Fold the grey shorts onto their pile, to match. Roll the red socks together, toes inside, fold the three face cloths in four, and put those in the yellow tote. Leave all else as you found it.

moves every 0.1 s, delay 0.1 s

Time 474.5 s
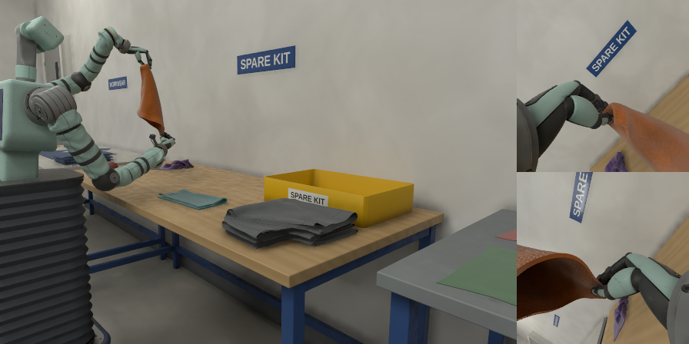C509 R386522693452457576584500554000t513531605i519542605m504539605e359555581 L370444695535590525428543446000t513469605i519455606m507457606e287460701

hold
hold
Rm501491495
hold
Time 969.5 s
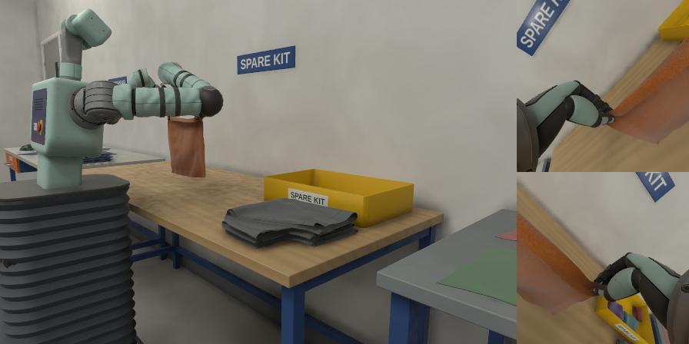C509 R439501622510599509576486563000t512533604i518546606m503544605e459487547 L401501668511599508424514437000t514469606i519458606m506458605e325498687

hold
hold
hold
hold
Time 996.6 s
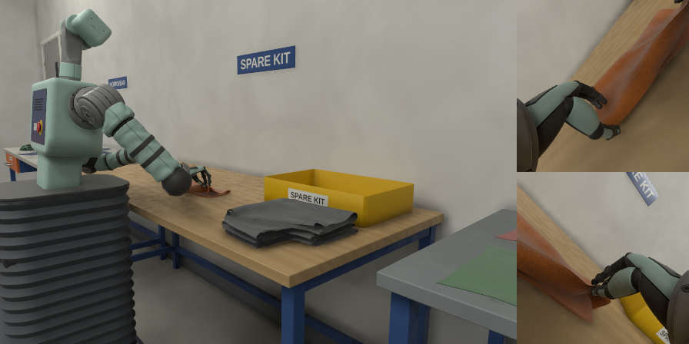C509 R444569628545581537563442552000t512530606i521542605m502542607e436547529 L404576663509599507423512437044t513489604i518432605m504432605e310551658

L499502499
hold
L500499499
hold
hold
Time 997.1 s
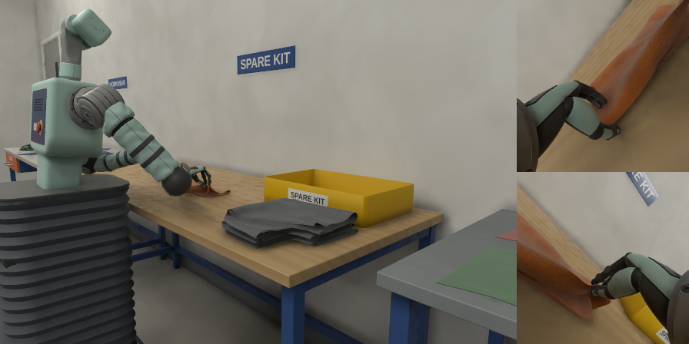C509 R444569628545581537563442552000t512530606i521542605m502542607e436547529 L404578663509599507424512436044t513489604i518432605m504432605e310552657

L500499500t500496500i500503500m500502500
L501499501t500491500i500508500m500508500
L501499501501500499500t500495500i500506500m500506500
L501499500t500491499i500505499m500502500
L501499500501500499500t502480495i499513497m500506499
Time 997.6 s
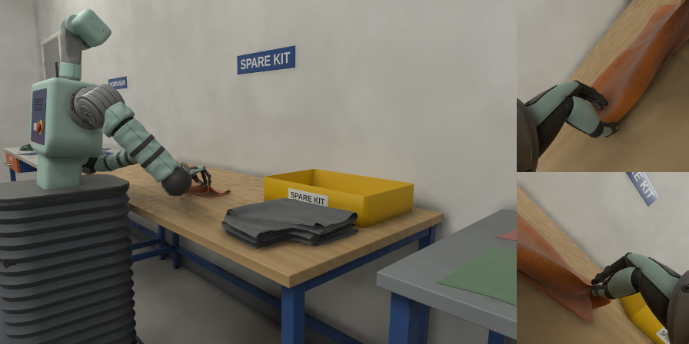C509 R444569628545581537563442552000t512530606i521542605m502542607e436547529 L405578664510599508424513436033t513483604i518438605m504437605e310552657

L501499501501500498500t503469489i499520494m500510497
L501499501501500498500t503472489i499519494m500511497
L501499501501500499500i500514495m500510497
L501500501501500499500t501485493m500508498
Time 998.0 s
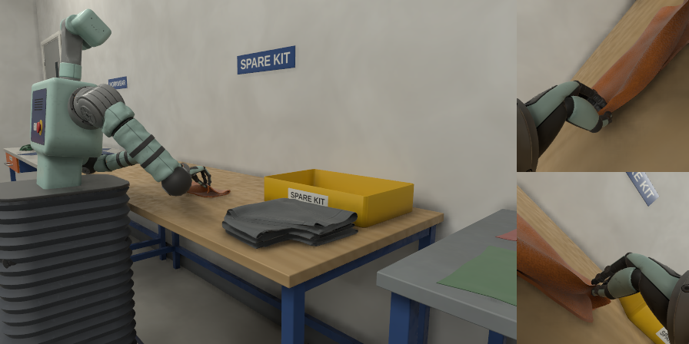C509 R444569628545581537563442552000t512530606i521542605m502542607e436547529 L406578664512599509424515437005t515464600i517448603m504444603e310552658

L501501501501500499500t501488495i500512496m500506499
Lt500493498i500510498m500504500
Lt499498500i500507499m500503500
Lt499501501i500505500m500502500
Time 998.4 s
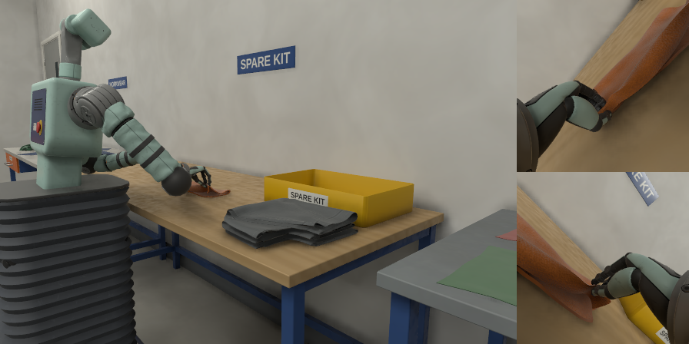C509 R444569628545581537563442552000t512530606i521542605m502542607e436547529 L406578664514598511424517437003t515463600i517448604m503447604e310551658

Lt498501501i500503500
Lt498502501i500502500m500501500
L499499500t498502501i500501500
Lt498502501m500500501
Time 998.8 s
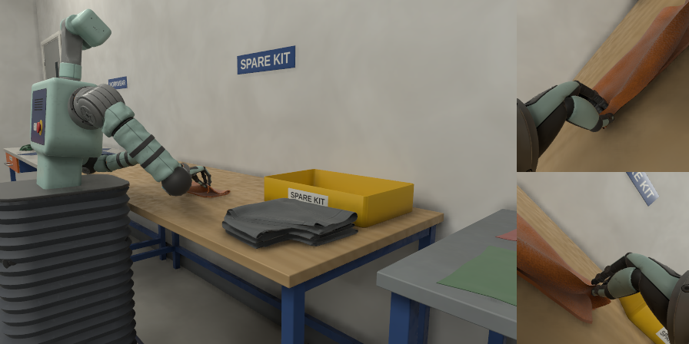C509 R444569628545581537563442552000t512530606i521542605m502542607e436547529 L406578665513599510424517437008t514469603i517449605m503448604e310552658

Li500499500
Lt499501500
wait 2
Lt500496499i500503499m500501499
Lt501487496i500509498m500504499
Lt502478491i499514495m500507497
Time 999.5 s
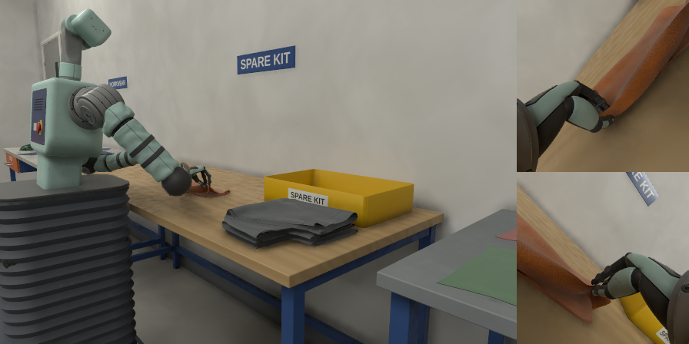C509 R444569628545581537563442552000t512530606i521542605m502542607e436547529 L406578665513599511424517437010t513471603i517449605m503448605e310551658

L499498499t502478490i499514494m500507497
Li499514494m500507497
L500498500
Lt502479490m501506498
